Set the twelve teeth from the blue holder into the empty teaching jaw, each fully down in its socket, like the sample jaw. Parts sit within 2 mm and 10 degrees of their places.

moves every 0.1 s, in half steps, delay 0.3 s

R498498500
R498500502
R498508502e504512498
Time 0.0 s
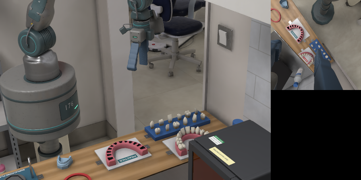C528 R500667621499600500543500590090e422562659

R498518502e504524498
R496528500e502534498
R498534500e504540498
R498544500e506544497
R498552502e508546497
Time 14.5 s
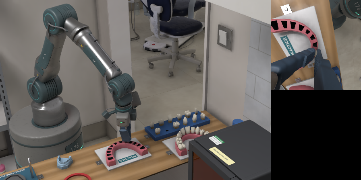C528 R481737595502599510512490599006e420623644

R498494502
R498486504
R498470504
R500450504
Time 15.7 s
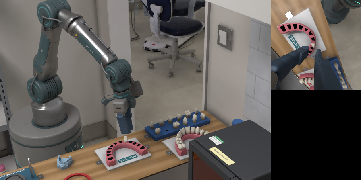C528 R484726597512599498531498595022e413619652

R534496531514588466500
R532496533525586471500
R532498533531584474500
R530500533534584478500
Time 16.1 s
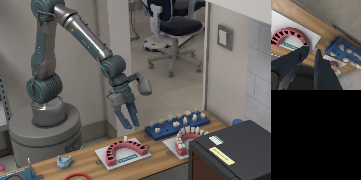C528 R491725602530593479580487558022e406615662

R530502535536584482500
R530504535537584488500
R528506533536586498500
R524508534535586510500
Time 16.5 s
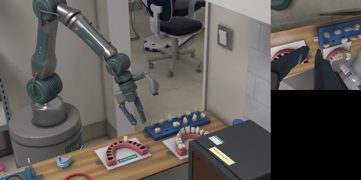C528 R498726609533592480594466495022e407615663

R522508532530580517500
R517506526520568520500
R510504519512550519500
R505500511505530511500
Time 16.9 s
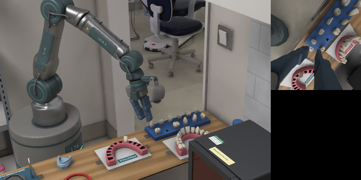C528 R504727616520597487570477432022e415617662

R501498506502514504500
hold
R498498500500500500500
hold
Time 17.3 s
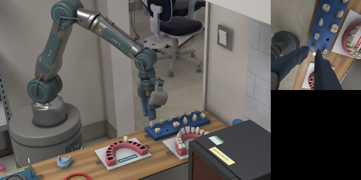C528 R507729620505599490546489412022e425621660

hold
hold
hold
hold
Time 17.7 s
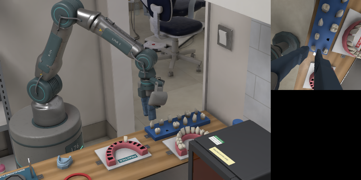C528 R507729620505599491545490411022e425621659

R498498498
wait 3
R498504500
R498512498
R500522496
R500528498
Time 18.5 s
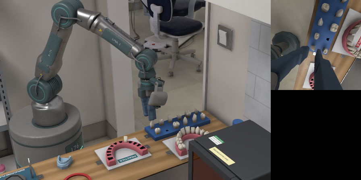C528 R507729619505599491545490411022e425621659

R498528500
R498522500
R498516502
R498512502
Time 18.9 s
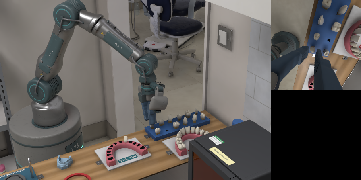C528 R507734619505599491545490411022e427623658

R496506502
R496502502
R498500502
hold
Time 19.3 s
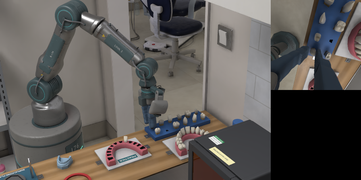C528 R507738619505599491545490411022e429624657

R498498500500500500478
hold
hold
R498498502
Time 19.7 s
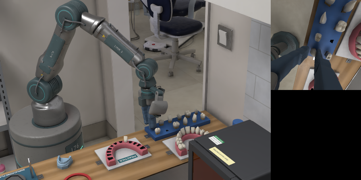C528 R507739619505599491545490411022e429624657

hold
hold
hold
hold
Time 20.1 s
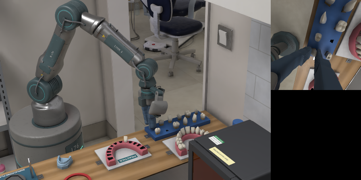C528 R507739619505599491545490411015e429624657

R498488500
R498474500
R498446500
R498424500
R496422500500496498500
R496438496498490496500
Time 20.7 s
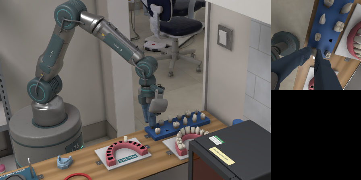C528 R507735619505599491545490411015e428623658

R493462489495474489500
R488484481490454483500
R481494472480434480500
R478496466470420481500
